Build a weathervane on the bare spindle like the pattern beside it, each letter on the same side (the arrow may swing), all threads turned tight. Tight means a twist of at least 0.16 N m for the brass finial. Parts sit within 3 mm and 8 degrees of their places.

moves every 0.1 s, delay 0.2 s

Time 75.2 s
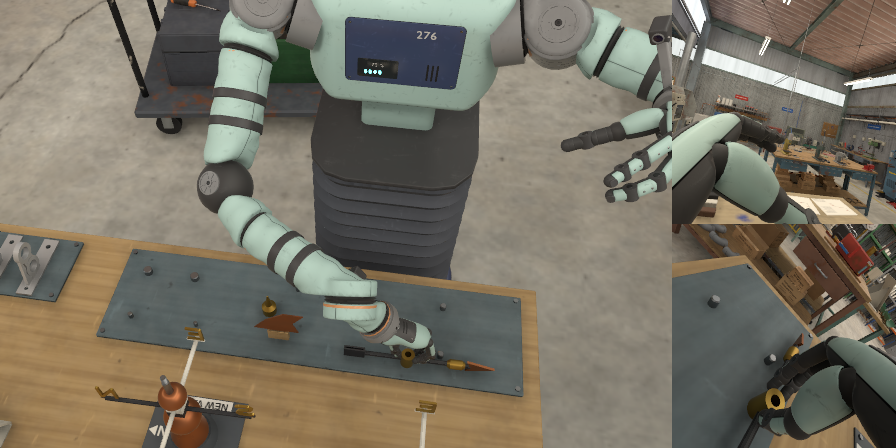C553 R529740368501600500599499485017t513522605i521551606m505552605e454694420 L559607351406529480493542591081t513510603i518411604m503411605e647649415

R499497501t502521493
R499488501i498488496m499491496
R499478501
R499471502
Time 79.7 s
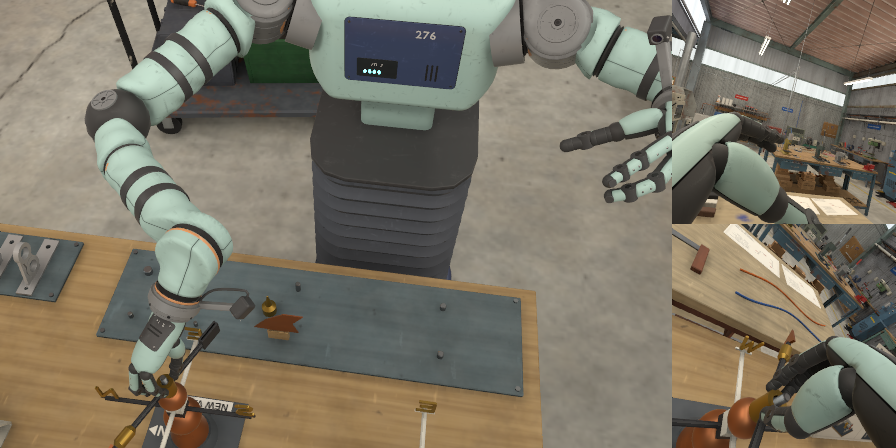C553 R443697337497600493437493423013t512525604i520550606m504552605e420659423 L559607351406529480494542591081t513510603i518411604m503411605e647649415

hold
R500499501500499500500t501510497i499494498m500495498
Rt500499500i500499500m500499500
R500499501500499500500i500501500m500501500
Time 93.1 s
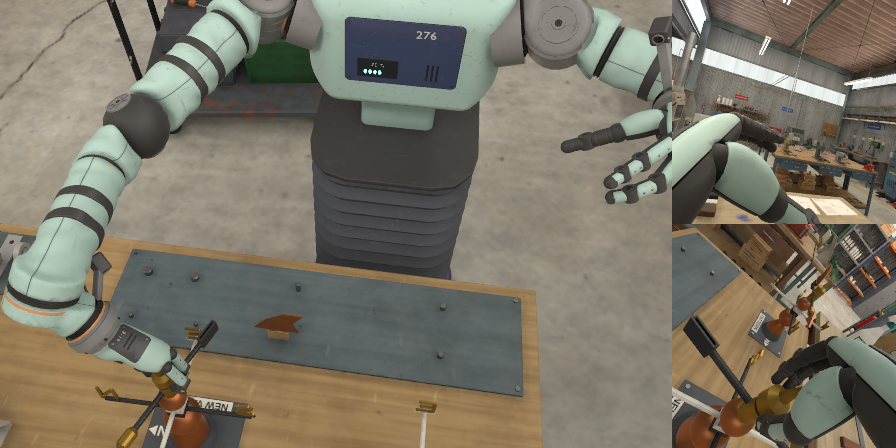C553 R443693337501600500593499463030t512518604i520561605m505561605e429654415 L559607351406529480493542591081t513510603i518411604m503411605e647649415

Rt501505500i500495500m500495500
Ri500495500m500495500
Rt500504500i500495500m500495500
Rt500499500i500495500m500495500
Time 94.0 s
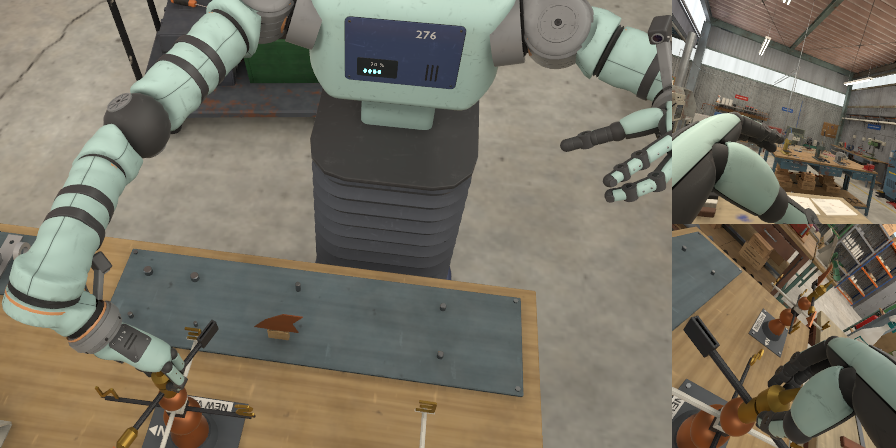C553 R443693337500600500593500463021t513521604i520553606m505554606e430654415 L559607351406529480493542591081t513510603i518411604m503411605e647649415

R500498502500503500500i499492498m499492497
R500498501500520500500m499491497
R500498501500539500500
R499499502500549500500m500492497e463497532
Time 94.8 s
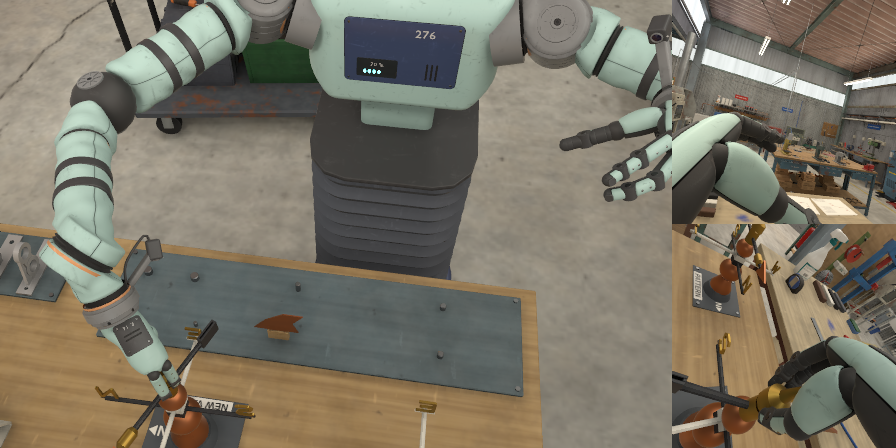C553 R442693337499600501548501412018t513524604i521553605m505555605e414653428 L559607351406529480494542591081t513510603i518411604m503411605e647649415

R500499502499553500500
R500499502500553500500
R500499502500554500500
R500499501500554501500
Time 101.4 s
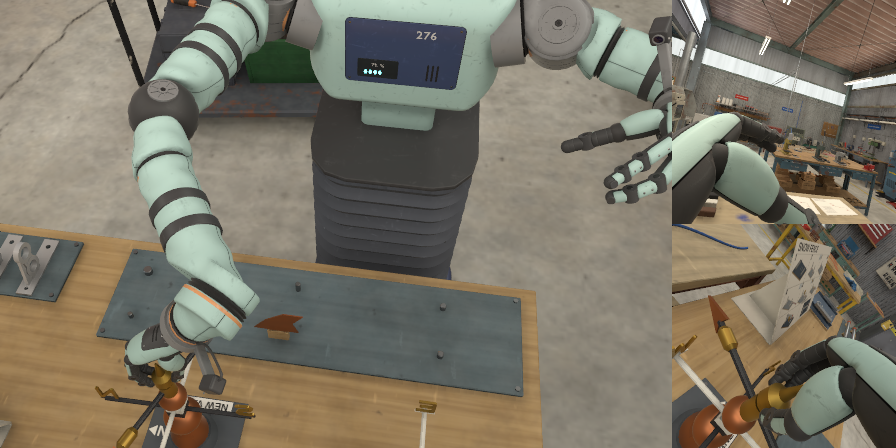C553 R442693337500600499400500506018t512524604i521554605m505554605e442642408 L559607351406529480493542591081t513510603i518411604m503411605e647649415

hold
R500498502500499500500t503513497i498492498m500494498
R500498502500497500500t501505499i499497499m500497499
R500498502500493500500t500499500i500501500m500501500
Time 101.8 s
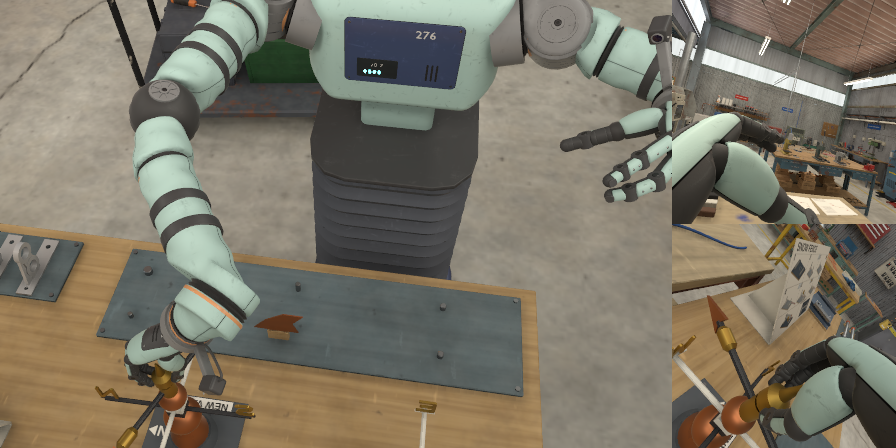C553 R442693337500600500400500505018t513524604i521554605m505554605e443642408 L559607351406529480493542591081t513510603i518411604m503411605e647649415

R500498502500487500500
R500499502500472500500t500498500i500501500m500502500
R500499501500458499500t500498500i500501500m500502500
R500498501500451499500t500496500i500503500m500504500e461504523
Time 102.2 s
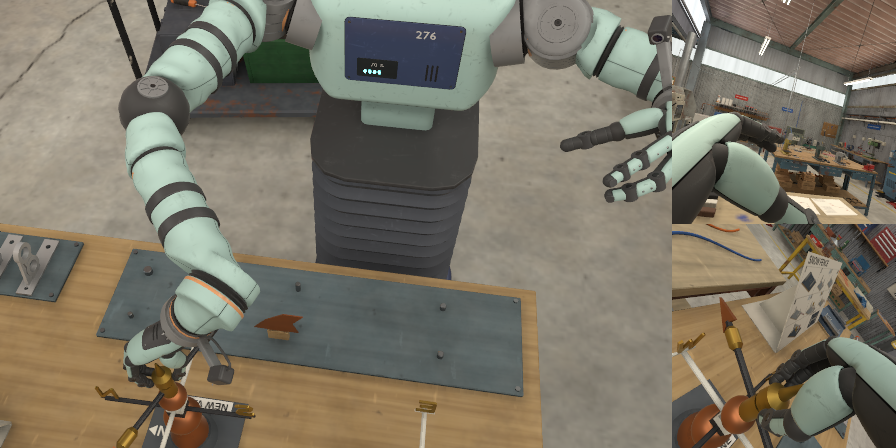C553 R443693337499600500401499488021t513522604i521557605m505556605e439642409 L559607351406529480494542591081t513510603i518411604m503411605e647649415

R499498502500450500500
R499499502500449500500
R499499501500449499500m500501500
R499499501500450499500i499501500m500501500
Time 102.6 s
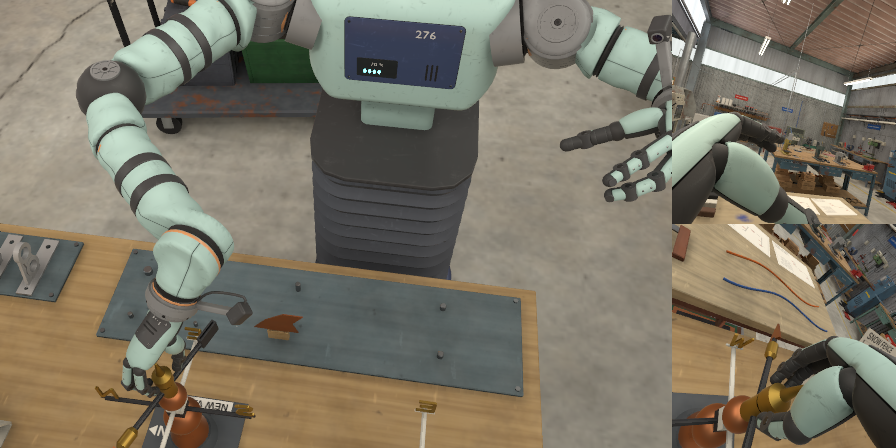C553 R443693337500600500435500424028t513519604i521559605m505559605e422643419 L559607351406529480494542591081t513510603i518411604m503411605e647649415

R499499501500450499500
R499499501500449499500
R499499501500450499500
R499499501500450499500
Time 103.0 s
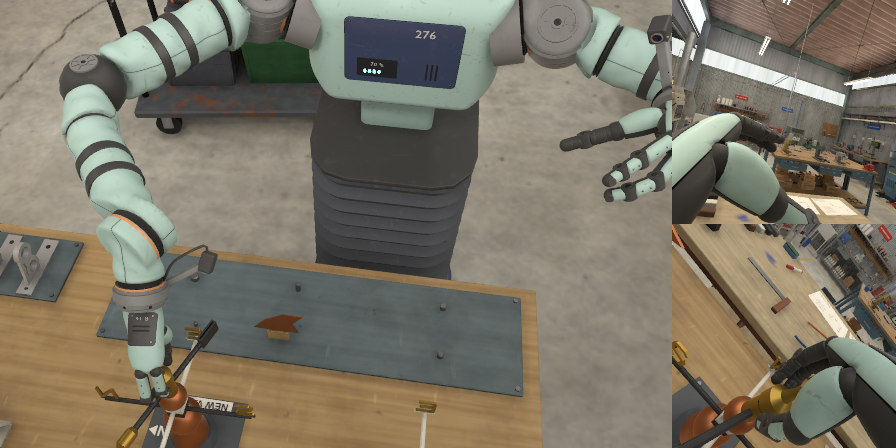C553 R443693338499600501506501400030t513519604i520560606m505560605e413648429 L559607351406529480494542591081t513510603i518411604m503411605e647649415

R499499501500449499500
R500499500500449500500
R501499500500453500500
R502498502499470500500
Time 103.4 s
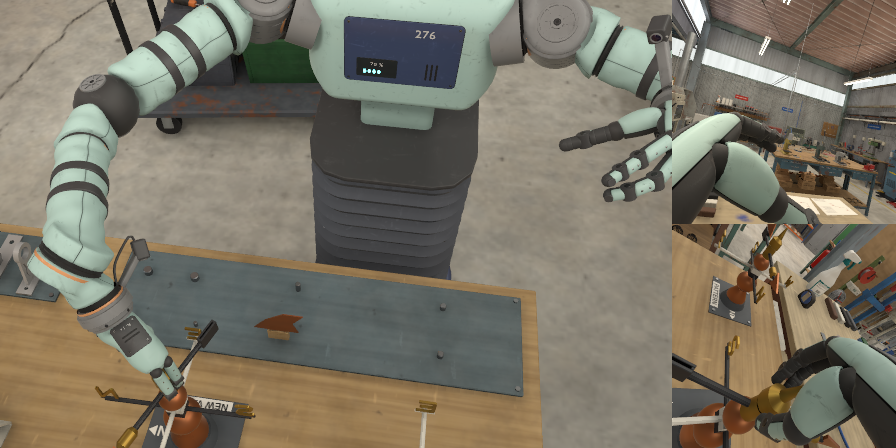C553 R442693337500600501574500432030t513518604i520561606m505561605e417654425 L559607351406529480494542591081t513510603i518411604m503411605e647649415

hold
hold
hold
hold
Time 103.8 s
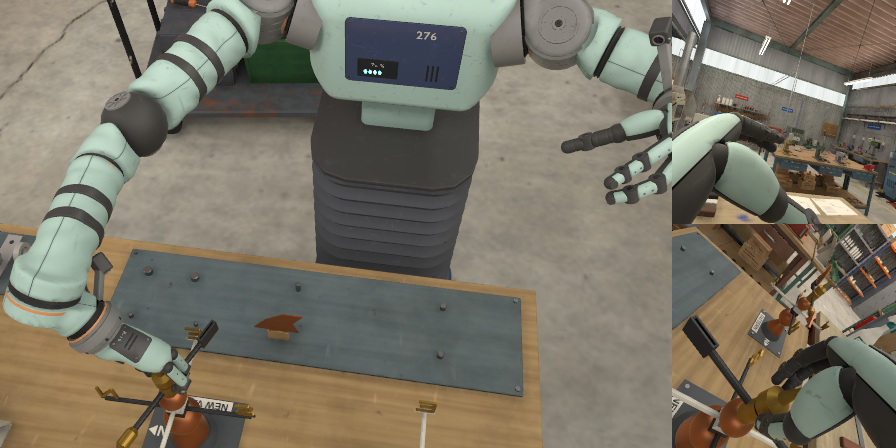C553 R443693337501600500593499463030t513518604i520561606m505561605e428654415 L559607351406529480493542591081t513510603i518411604m503411605e647649415

hold
Rt500505500i500494500m500495500
hold
Ri500494500m500495500
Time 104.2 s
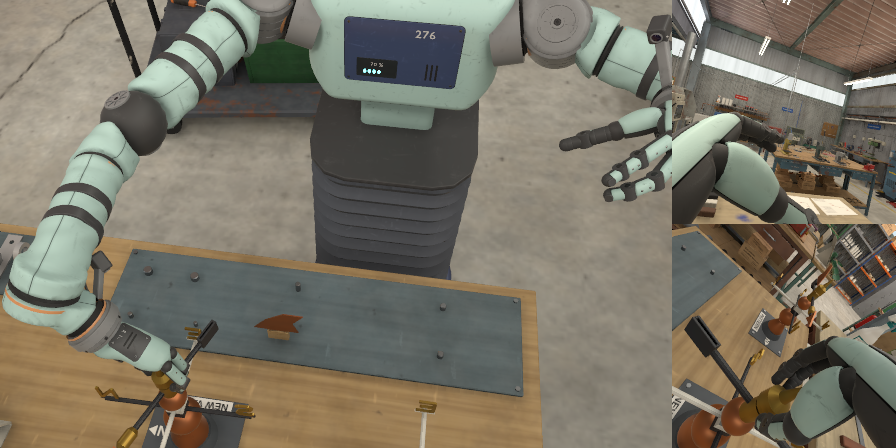C553 R442693337500600500593500463030t513519604i520560606m505561605e429653415 L559607351406529480494542591081t513510603i518411604m503411605e647649415

Rt500499500i500494500m500495500
Ri500494500m500495500
Rt500503499i500498499m500498499
Rt501510498i499496498m500496498
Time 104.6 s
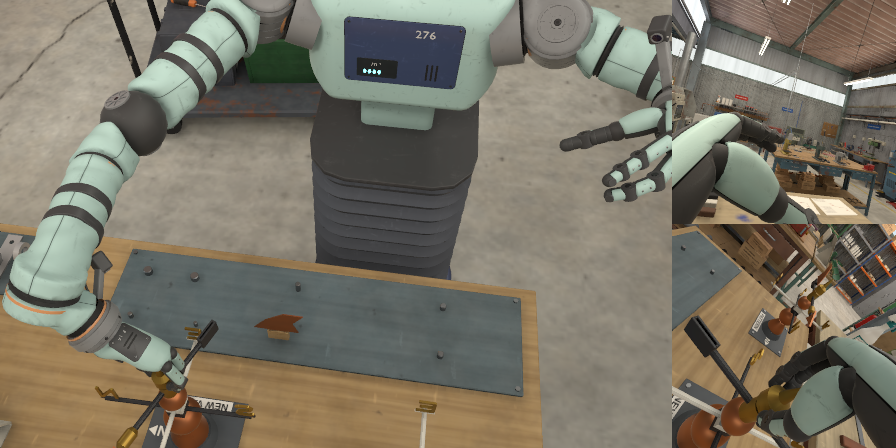C553 R442693337500600500593500463021t513521605i520554606m505555606e428653415 L559607351406529480494542591081t513510603i518411604m503411605e647649415

R499499502t501516496i498494497m500494497
R499499502500511500500t501517496i498492498m500493497
R499498502500532500500m499492497
R499498502500546500500
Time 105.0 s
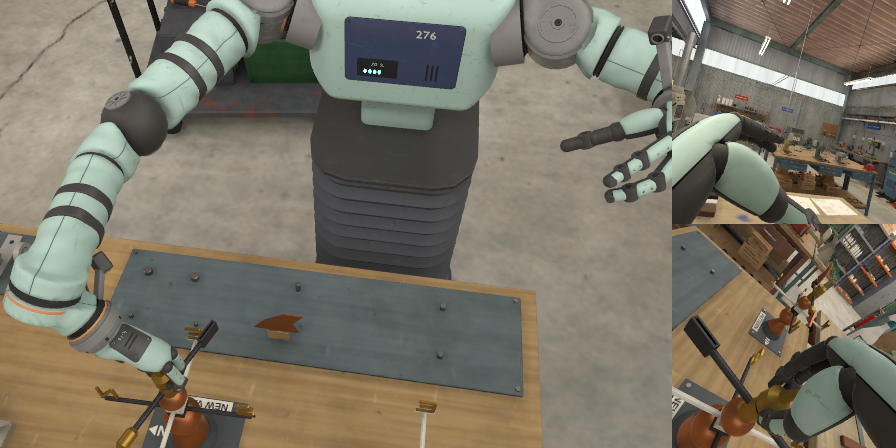C553 R443693337500600500592500460018t513522604i520553605m506554605e429653415 L559607351406529480494542591081t513510603i518411604m503411605e647649415

R499499502500551500500i499491497e470488527
R500499502499552500500
R500499502499553499500
R500499502499553499500
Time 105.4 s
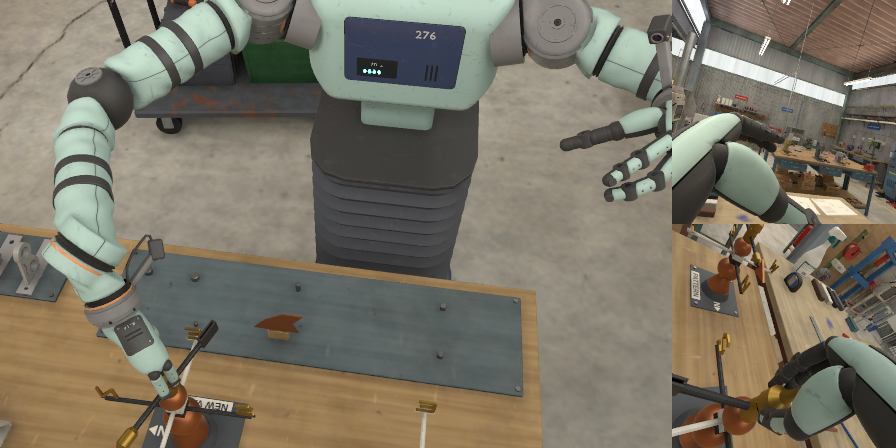C553 R443693337499600501546501411018t513524604i520553606m505555605e415652427 L559607351406529480494542591081t513510603i518411604m503411605e647649415

R500499502500553500500
R499499502500553500500
R500499502500554501500
R500499502500554501500
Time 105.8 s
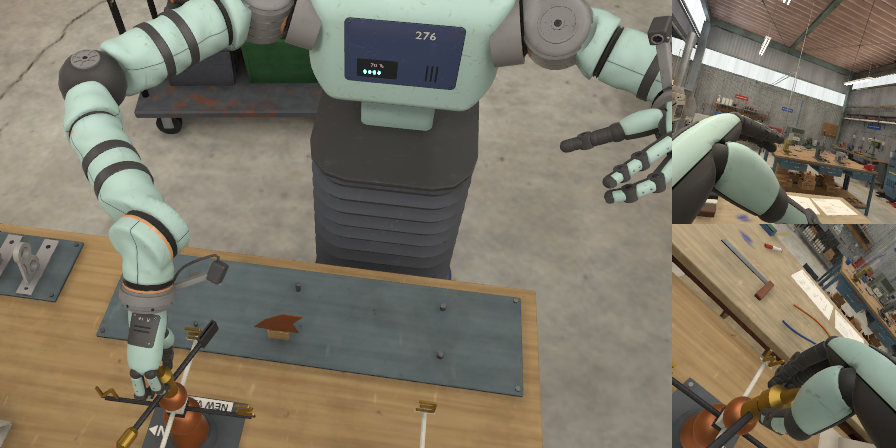C553 R443693337501600501469501405017t512524604i520553606m505555606e414645427 L559607351406529480494542591081t513510603i518411604m503411605e647649415

R500499502500553501500
R500499503500553501500
R500499503500554501500
R500499503500543501500
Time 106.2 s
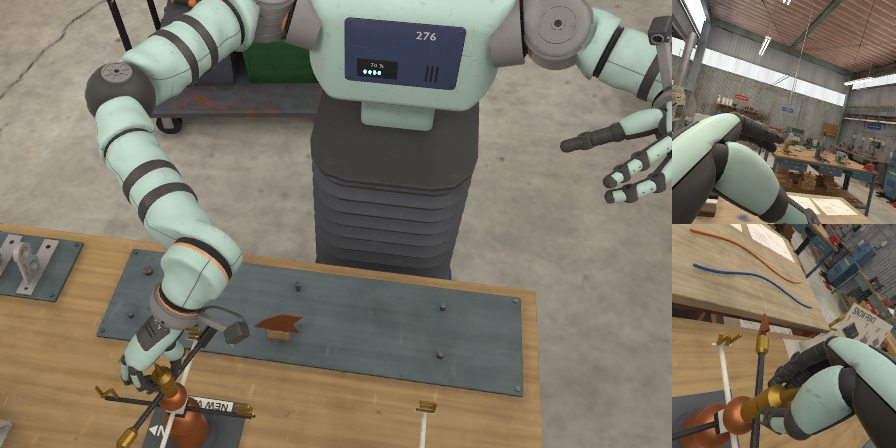C553 R442693337501600500410501457017t513524604i521553606m505555605e427642416 L559607351406529480493542591081t513510603i518411604m503411605e647649415

R500498503500522501500
hold
hold
hold
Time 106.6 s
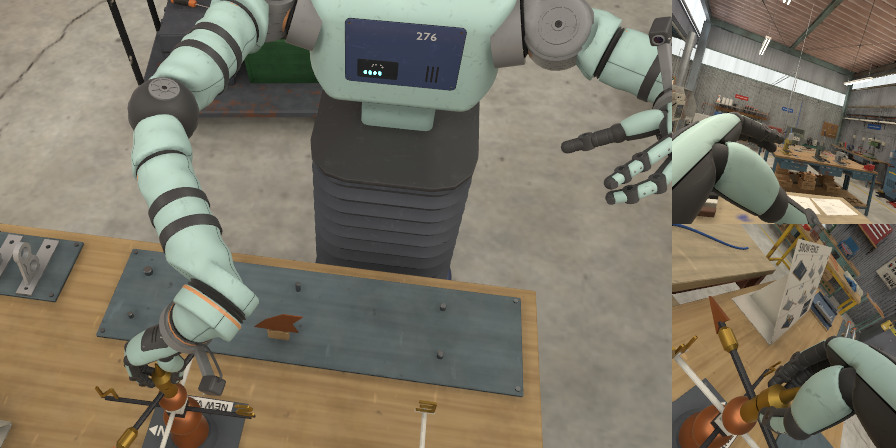C553 R442693337500600500400500505017t513524604i521553606m505555605e443641408 L559607350406529480493542591081t513510603i518411604m503411605e647649415

R501498503500498500500t500508498i499495498m500495498
R501499503500497500500t500501500i500499500m500499500
R500499503500493500500t500499500i500501500m500501500
R500498503500487500500t499498500i500501500m500502500
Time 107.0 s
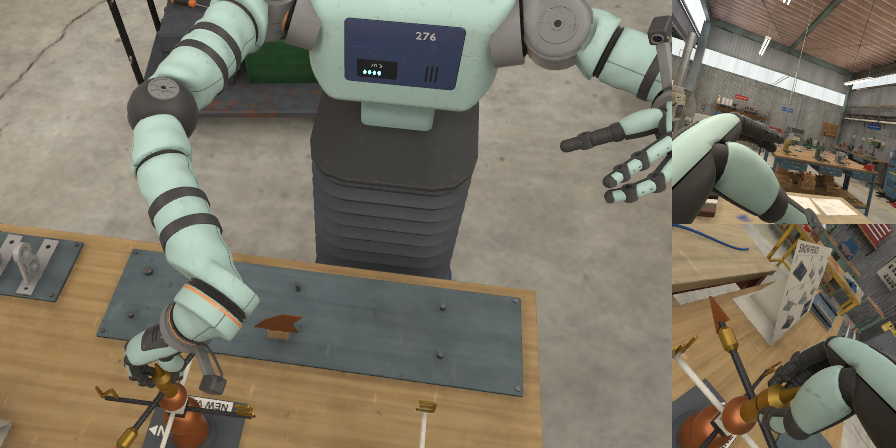C553 R442693337500600500400500504018t514524604i521554605m505555605e443641408 L559607351406529480494542591081t513510603i518411604m503411605e647649415

R500499502500472500500t499498500i500502500m500502500
R500499501500458500500t499498500i500502500m500503500
R499499502500451500500t500496500i499506500m500504500e461503523
R499498502500450499500t499497500i499505499
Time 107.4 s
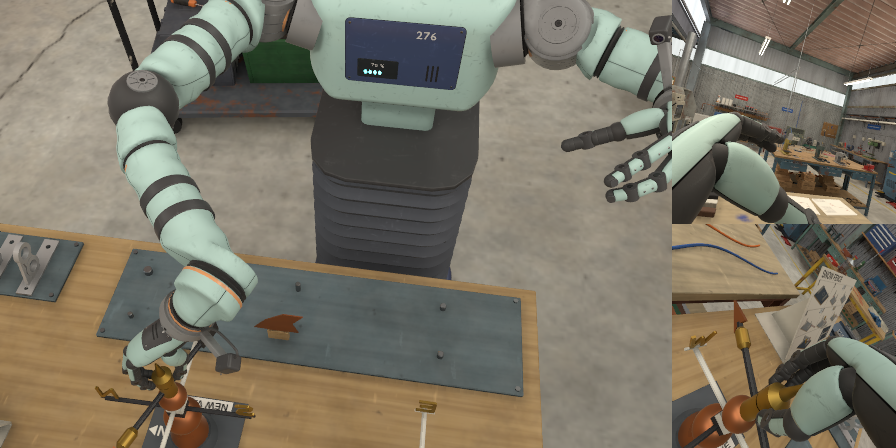C553 R443693337500600500404500472023t513521605i521557606m505557606e435641411 L559607351406529480494542591081t513510603i518411604m503411605e647649415

R499498502500450499500i499503500
R499499501500449500500
R499499501500449500500i500499500
R499499501500450499500
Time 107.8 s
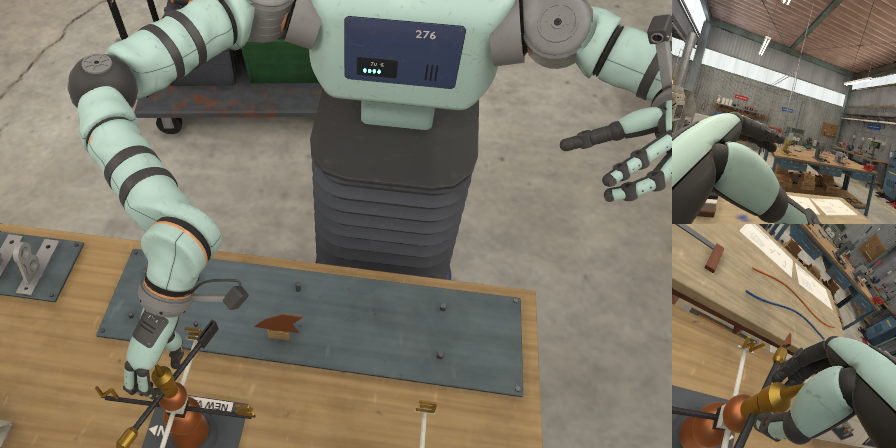C553 R443693338500600500450500413030t513519605i520562606m505561606e419643422 L559607351406529480494542591081t513510603i518411604m503411605e647649415

R499498501500450499500
R499498500500450499500
R500499500500450499500
R500499500500449499500
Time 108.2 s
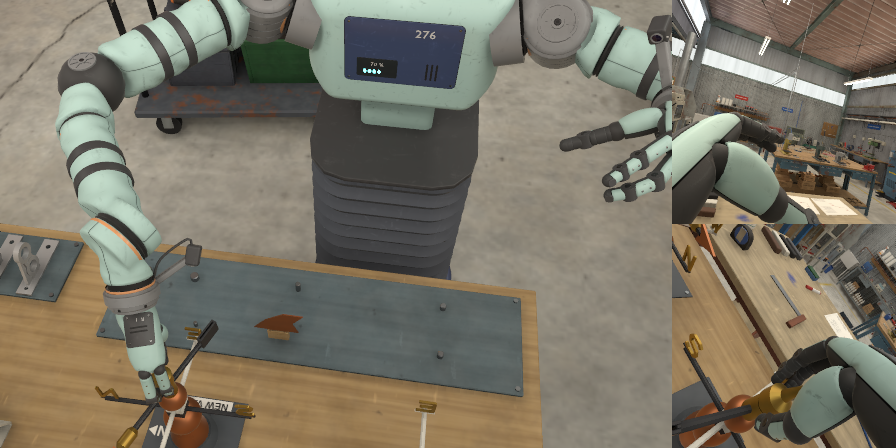C553 R442693338499600500525501403030t513518605i520560605m505561606e412648429 L559607351406529480494542591081t513510603i518411604m503411605e647649415

R500499501500449499500
R501498501500453500500
R502499502500471500500
R502499502500489500500
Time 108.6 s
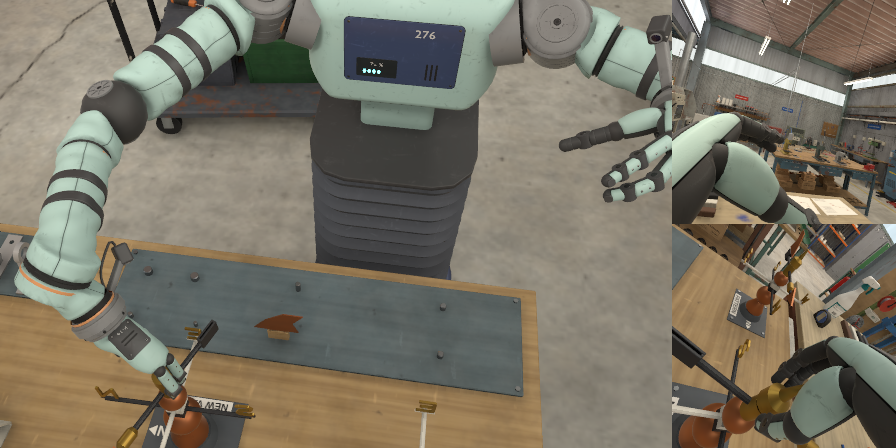C553 R442693337500600500585500447030t513518605i520560605m505561606e420654422 L559607351406529480493542591081t513510603i518411604m503411605e647649415

R500498503500498501500
hold
R499498502
hold
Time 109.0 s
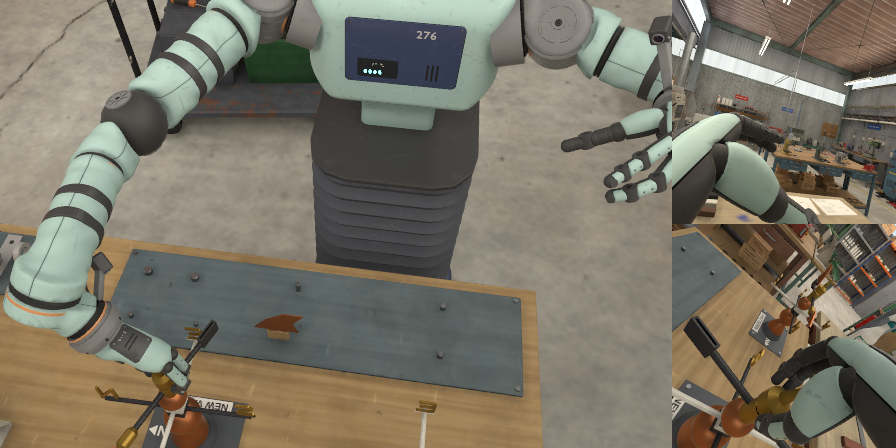C553 R443693337500600500593500463030t513518605i520560605m505561606e429653415 L559607351406529480493542591081t513510603i518411604m503411605e647649415

hold
Rt500504500i500497500m501496500
Rt500506500i500495500m501494500
Ri500494500
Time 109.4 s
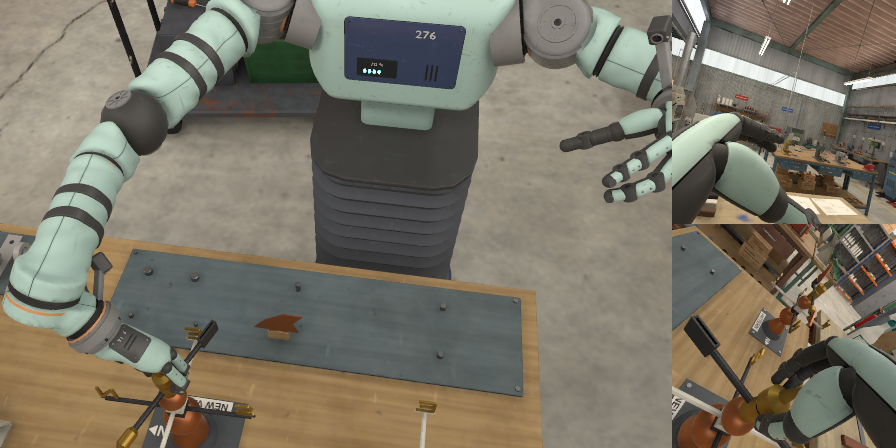C553 R442693337500600500593500462030t513518605i520560605m505561606e429653415 L559607351406529480494542591081t513510603i518411604m503411605e647649415

Rt500501500i500494500m500494500
Ri500494500m500498500
Rt501505499i499498500m500497499
Rt501512497i499496498m499495497
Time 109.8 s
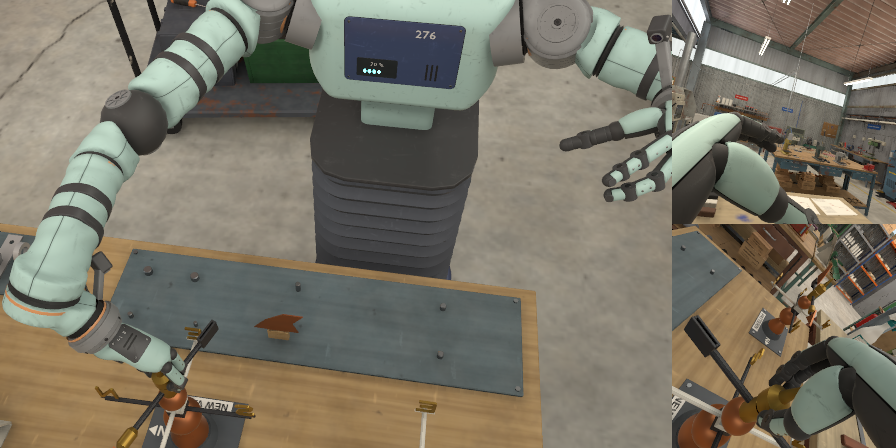C553 R442693337500600500593500462021t512521605i520555606m506555606e429653415 L559607351406529480494542591081t513510603i518411604m503411605e647649415

Rt502517495i499495498m499493497
R499499502500504500500t501513496i499495498m500495498
R500498502500521500500t501513496i499494498m500494498
R500498502500540500500i499493498
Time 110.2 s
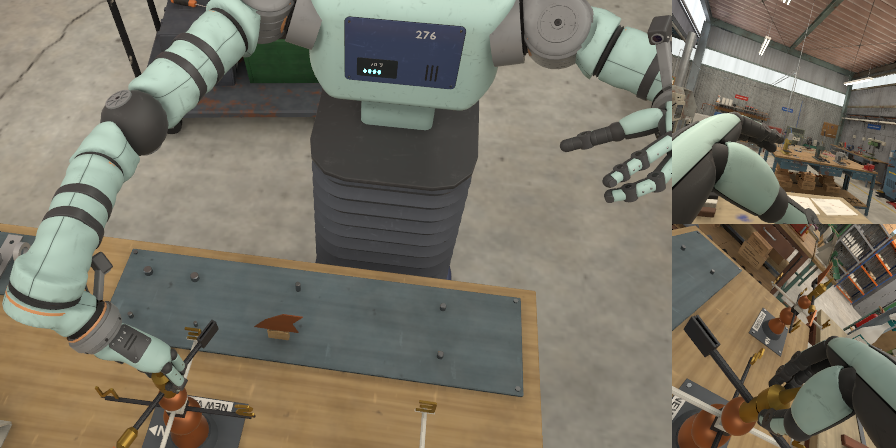C553 R442693337500600500592500462019t513523604i520554605m505554605e429653415 L559607351406529480494542591081t513510603i518411604m503411605e647649415

R500498503499549500500t502515496i499492498
R500498503499552500500t502516495m500493497e475483523
R501499502499552500500t503516495i498491497m500492497
R501499502499552500500
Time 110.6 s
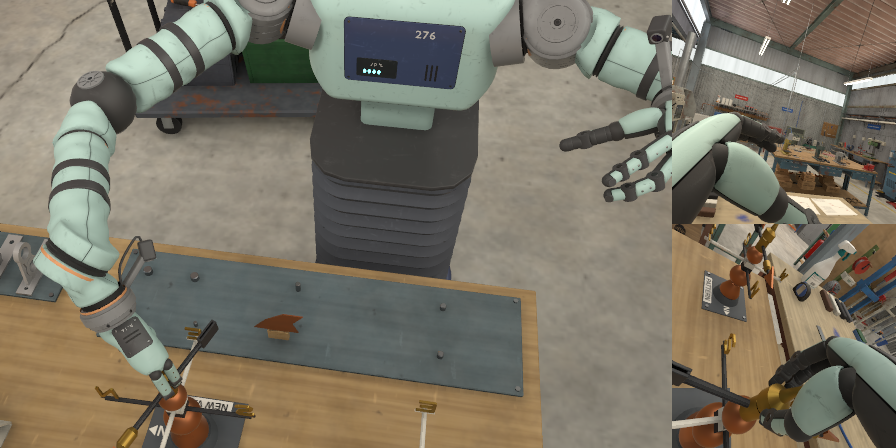C553 R442693337499600501554501416018t511524604i521555605m505554605e416653426 L559607351406529480494542591081t513510603i518411604m503411605e647649415

R501498502500553499500
R501498502500553500500
R501498501500553501500
R501498501500553501500
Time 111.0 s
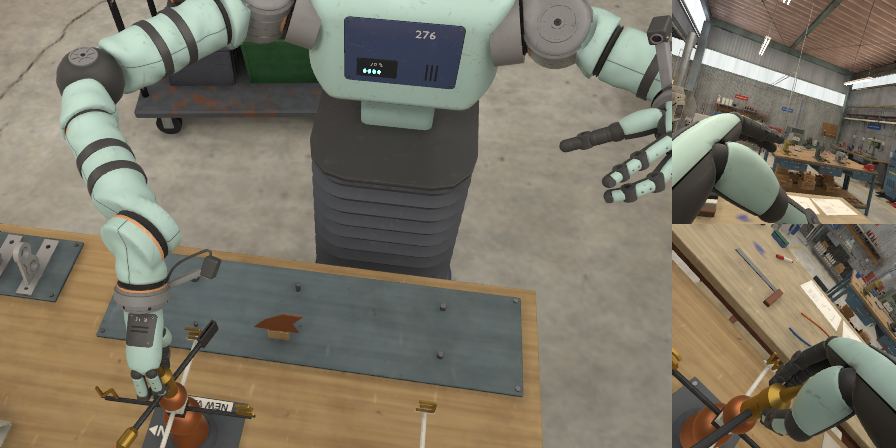C553 R442693337501600501478501402018t511525604i520555605m506555605e413644428 L559607351406529480494542591081t513510603i518411604m503411605e647649415

R500498502500553501500
R500499501500553501500
R500499501500553501500
R500498502500550501500
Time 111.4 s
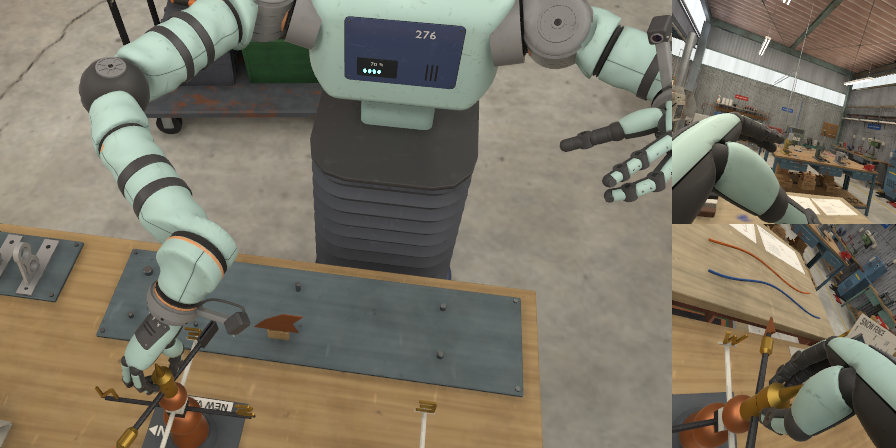C553 R442693337501600500415501448018t512524604i520555605m506554605e425641418 L559607351406529480493542591081t513510603i518411604m503411605e647649415

R501498502500533501500
hold
R500498502
hold
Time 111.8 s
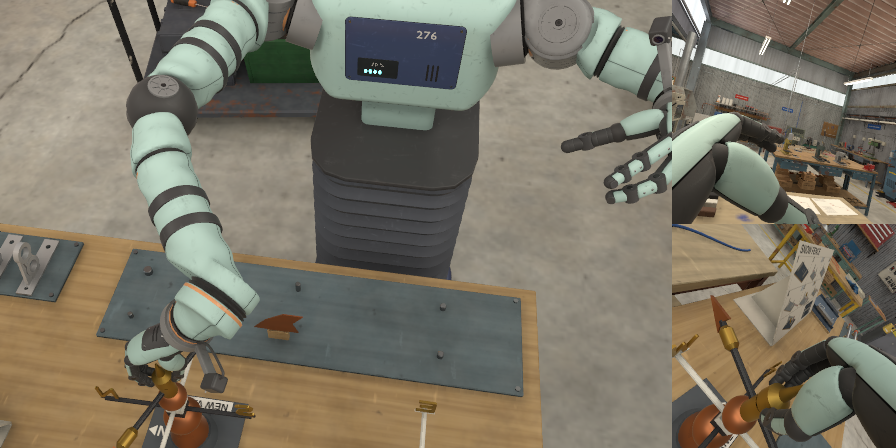C553 R442693337500600499400500504018t512524604i520555605m506554605e442640408 L559607351406529480493542591081t513510603i518411604m503411605e647649415

Rt503513497i499492498m499493498
R500498502500499500500t501505499i500497499m500497499
R500498502500497500500t500499500i500501500m500501500
R500498502500494500500t500499500
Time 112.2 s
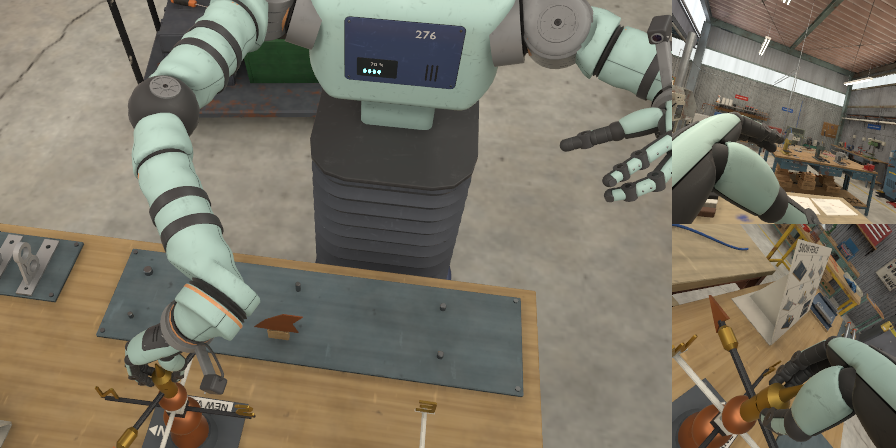C553 R442693337500600500400500504018t512524604i520555605m505554606e443641408 L559607351406529480493542591081t513510603i518411604m503411605e647649415

R500498502500489500500t500498500i499502500m500502500
R500499501500474500500t500498500i500502500m500502500e477497511
R499499501500458499500t500496500i500503500m500504500
R499499502500451499500t500497500
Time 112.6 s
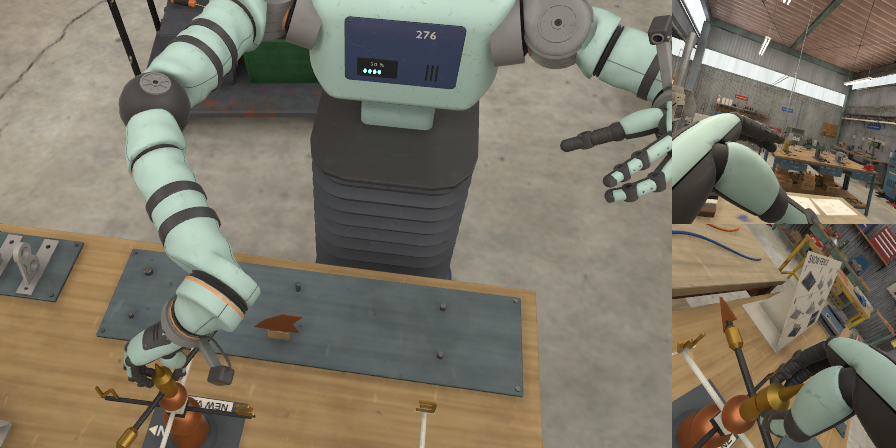C553 R443693337499600500401499489022t512522604i520558605m505557606e440640409 L559607351406529480494542591081t513510603i518411604m503411605e647649415

R499498502500450500500m500503500
R499498502500450500500
R499499501500450499500t500499500
R499499501500450499500t501499500
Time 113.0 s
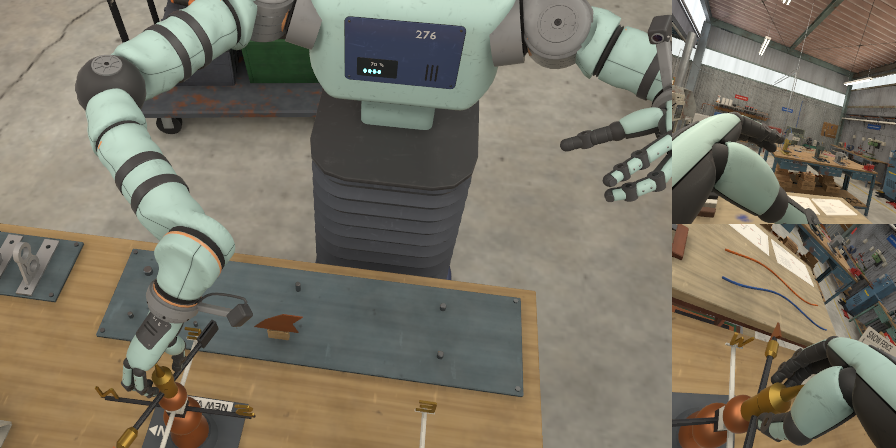C553 R443693337499600500434500425029t512519604i520560606m506560606e423641419 L559607351406529480494542591081t513510603i518411604m503411605e647649415

R499498501500450499500m500500499
R499498501500450499500
R499499501500450499500
R499499500500450499500
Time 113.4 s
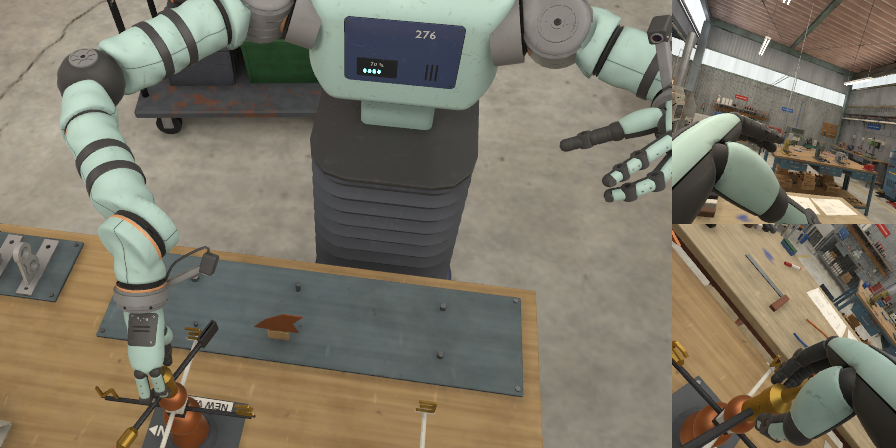C553 R443693338499600501504501400030t513519604i520560606m506561605e413645428 L559607351406529480494542591081t513510603i518411604m503411605e647649415

R500499500500449499500
R500498501500449499500
R500499501499452500500
R501499501499469500500
